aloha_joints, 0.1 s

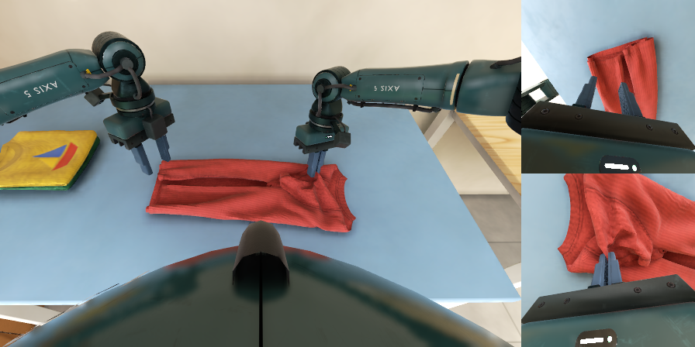R joints 88 24 -111 74 -72 77 21, 482 -130 816, -26 5 -96, -40 91 15, 3. L joints 78 46 -81 98 -91 98 -68, 443 221 895, -17 1 -98, 86 -49 -16, 40. Torso joints 367. Base. Head 0 52. Camera 105 0 1288, 62 0 -79, 0 -100 0
[1.362, 0.805, -1.420, 1.707, -1.584, 1.708, -1.182, 0.37, 1.541, 0.424, -1.943, 1.300, -1.255, 1.337, 0.366, 0.03, 0.367, 0.000, 0.000, 0.000, 0.001, 0.907]

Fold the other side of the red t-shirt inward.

[1.362, 0.805, -1.420, 1.708, -1.584, 1.708, -1.181, 0.37, 1.555, 0.454, -1.924, 1.359, -1.257, 1.329, 0.316, 0.00, 0.367, 0.000, 0.000, 0.000, 0.003, 0.907]
